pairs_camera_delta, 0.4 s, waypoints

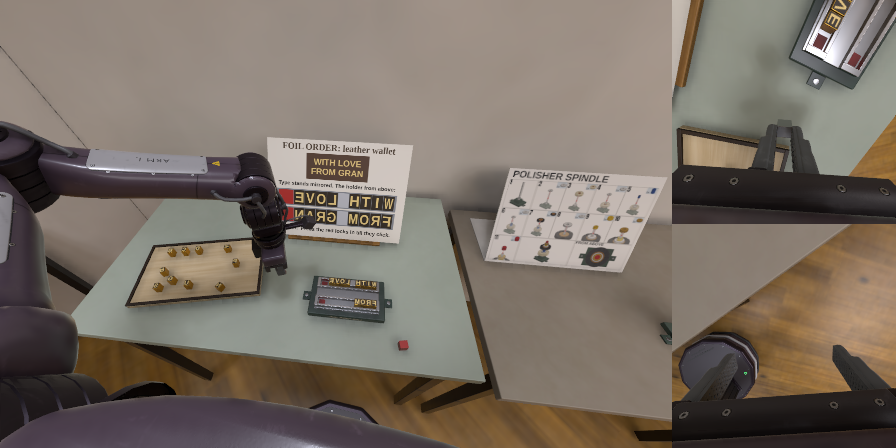R 661 403 402, 0 65 76, 83 42 -37, 110. L -142 110 641, 0 65 76, 23 74 -64, 16. Base. Head 11 49. Camera 654, 0 -66 -75

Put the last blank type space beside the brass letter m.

R: position x=+0 y=+0 z=+0 | L: position x=+145 y=+48 z=-38 rotation rx=+4.4 ry=+10.8 rz=+12.2 grip=-16 | base forward=+0 left=+0 turn_left=+0.0 | head pan=-0.2 tilt=+0.0
